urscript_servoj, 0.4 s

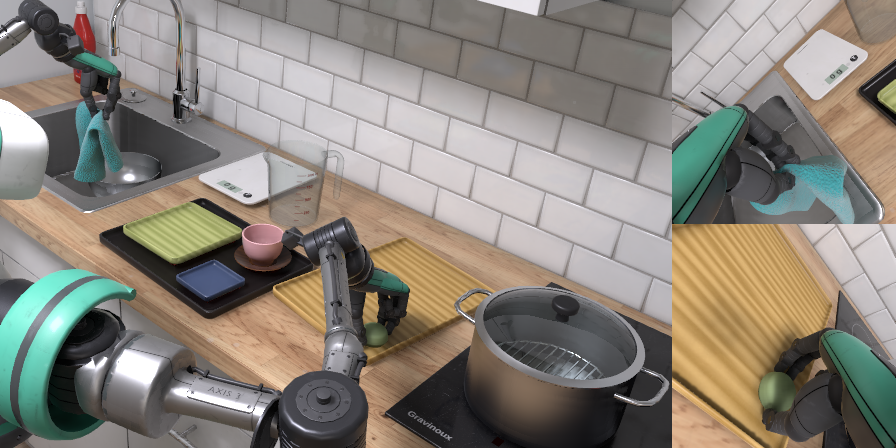R joints 109 88 -88 119 61 -78 45, 499 -423 24, -5 -17 -98, 96 -30 0, 39, tips 15 17 125, 23 72 125, 6 71 125, -10 41 60, -21 40 54. L joints 112 43 -68 69 84 -83 4, 660 247 183, -1 0 -100, -93 38 1, 2, tips 9 -34 124, 23 -49 125, 5 -54 125, -10 -43 56, -22 -42 51. Torso joints 170. Base. Camera -484 -757 779, 81 34 -48, 43 -90 8
servoj([1.9036, 1.5443, -1.5387, 2.0704, 1.0578, -1.3687, 0.7934]) # right
rq_move(151) # right
set_thumb([0.015, 0.017, 0.125]) # right
set_index([0.023, 0.072, 0.125]) # right
set_middle([0.006, 0.071, 0.125]) # right
set_ring([-0.010, 0.041, 0.060]) # right
set_little([-0.021, 0.040, 0.054]) # right
servoj([1.9608, 0.7554, -1.1881, 1.2076, 1.4643, -1.4409, 0.0640]) # left
rq_move(248) # left
set_thumb([0.009, -0.034, 0.124]) # left
set_index([0.023, -0.049, 0.125]) # left
set_middle([0.005, -0.054, 0.125]) # left
set_ring([-0.010, -0.043, 0.056]) # left
set_little([-0.022, -0.042, 0.051]) # left
set_torso([0.170])
set_base([0.000, 0.000, 0.0000])

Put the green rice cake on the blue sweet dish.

servoj([1.9250, 1.5300, -1.5078, 2.0617, 1.0858, -1.4121, 0.7758]) # right
rq_move(193) # right
set_thumb([0.016, 0.023, 0.124]) # right
set_index([0.024, 0.068, 0.124]) # right
set_middle([0.006, 0.069, 0.125]) # right
rq_move(254) # left
set_thumb([0.017, -0.058, 0.116]) # left
set_index([0.020, -0.040, 0.121]) # left
set_middle([0.005, -0.042, 0.119]) # left
set_ring([-0.010, -0.043, 0.055]) # left
set_little([-0.021, -0.041, 0.051]) # left
set_base([0.000, 0.000, 0.0002])
